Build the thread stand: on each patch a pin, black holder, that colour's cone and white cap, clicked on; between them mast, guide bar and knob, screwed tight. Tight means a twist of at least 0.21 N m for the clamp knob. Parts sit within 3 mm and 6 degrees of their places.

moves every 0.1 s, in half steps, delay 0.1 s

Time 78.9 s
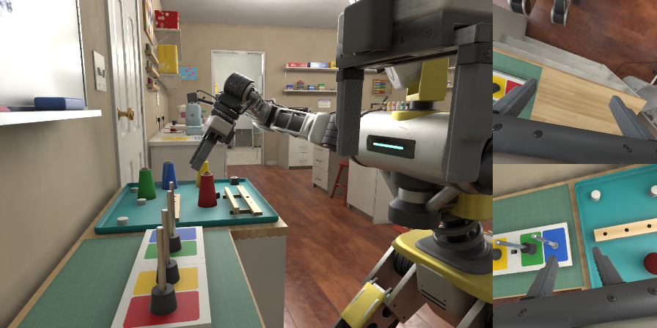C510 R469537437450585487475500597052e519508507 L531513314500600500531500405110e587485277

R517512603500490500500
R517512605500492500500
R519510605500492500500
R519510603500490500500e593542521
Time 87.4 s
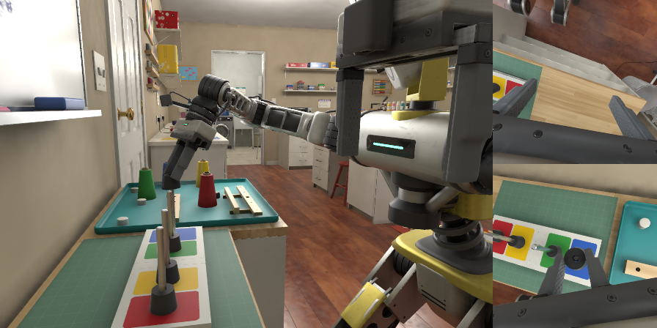C510 R460539414458586469441500581031e508506497 L531513314500600500531500405110e587485277

hold
hold
R500522500
R500546500
R500564500
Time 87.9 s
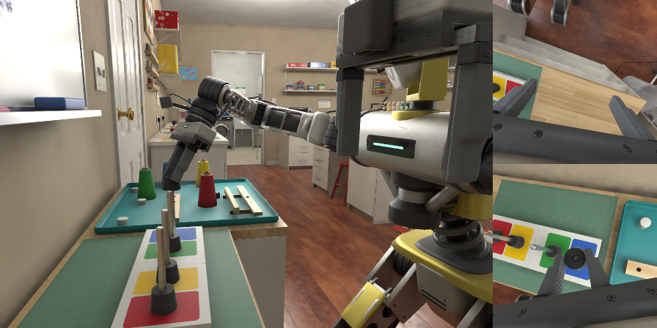C510 R460540414458586470441500581031e508506497 L531513314500600500531500405110e587485277

R500572502
R500576502
R500574500e500518502
R500560500
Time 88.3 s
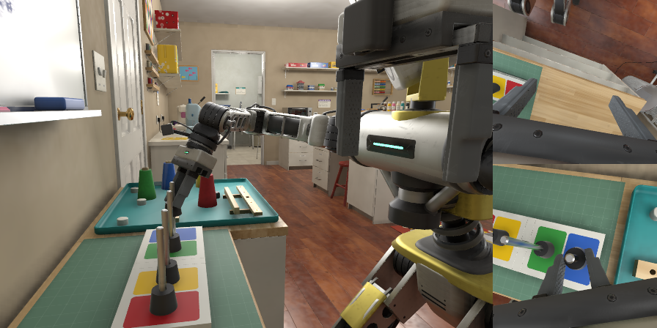C510 R460556414458586469441500581031e508512499 L531513314500600500531500405110e587485277

R502542500
R502522500
hold
hold
